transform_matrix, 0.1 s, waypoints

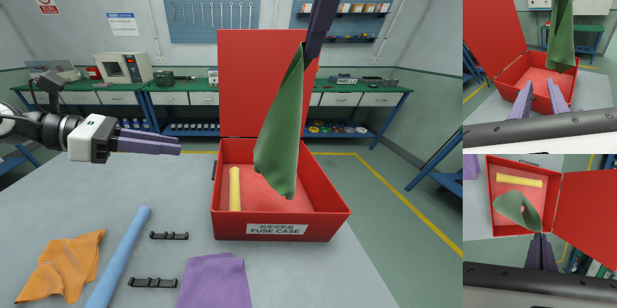R 493 -144 1308, 42 -13 -90, 90 -4 43, 2. L 470 139 1114, 37 -84 -40, -90 -43 9, 32. Base. Head 0 36. Camera 157 0 1318, 81 0 -59, 0 -100 0
right matrix: 0.088 0.901 0.424 0.493 0.991 -0.037 -0.127 -0.144 -0.099 0.431 -0.897 1.308; gripper: 0.002
left matrix: 0.242 -0.898 0.366 0.470 -0.325 -0.431 -0.842 0.139 0.914 0.085 -0.396 1.114; gripper: 0.032
base: 0.000 0.000 0.000
head: 0.001 0.630

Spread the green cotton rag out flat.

right matrix: 0.085 0.905 0.417 0.493 0.992 -0.038 -0.119 -0.144 -0.092 0.424 -0.901 1.308; gripper: 0.000
left matrix: 0.246 -0.897 0.367 0.470 -0.327 -0.433 -0.840 0.139 0.913 0.087 -0.400 1.115
head: 0.001 0.632
